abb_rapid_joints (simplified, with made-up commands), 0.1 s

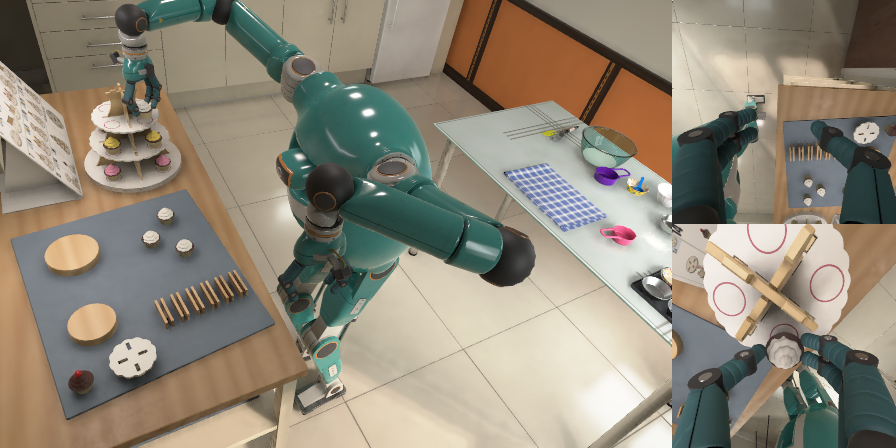R joints 96 94 -71 103 -74 95 -8, 428 -393 219, 1 -1 -100, -77 -64 0, 38, tips 0 -28 145, 12 26 146, -12 27 146. L joints 93 113 -54 124 -60 102 39, 294 381 284, 0 1 -100, 100 1 0, 60, tips 0 39 145, 12 -38 147, -12 -38 146. Torso joints 469. Base. Camera 599 854 981, -41 -60 -69, -88 46 13
T_ROB_R: MoveAbsJ [96.2,94.3,-71.4,103.1,-73.9,94.5,-7.9], v10, fine, tool0;
T_ROB_R: g_MoveTo 37.5;
T_ROB_R: Set_thumb [0.0,-28.4,145.5];
T_ROB_R: Set_index [11.5,26.0,146.1];
T_ROB_R: Set_middle [-11.5,26.6,146.3];
T_ROB_L: MoveAbsJ [92.9,113.3,-54.1,124.0,-59.6,102.0,39.5], v10, fine, tool0;
T_ROB_L: g_MoveTo 59.5;
T_ROB_L: Set_thumb [0.0,38.7,145.3];
T_ROB_L: Set_index [11.5,-38.2,146.9];
T_ROB_L: Set_middle [-11.5,-37.6,146.3];
Set_torso [468.9];
Set_base [0.0,0.0,0.0];

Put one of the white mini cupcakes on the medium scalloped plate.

T_ROB_R: MoveAbsJ [95.1,94.2,-71.7,103.4,-74.4,93.3,-7.9], v60, fine, tool0;
T_ROB_R: g_MoveTo 33.2;
T_ROB_R: Set_thumb [0.0,-25.4,144.5];
T_ROB_R: Set_index [11.5,24.7,145.9];
T_ROB_R: Set_middle [-11.5,24.8,145.9];
T_ROB_L: Set_thumb [0.0,39.0,145.4];
T_ROB_L: Set_index [11.5,-37.5,146.2];
T_ROB_L: Set_middle [-11.5,-38.0,146.3];
Set_base [-0.2,0.0,0.0];
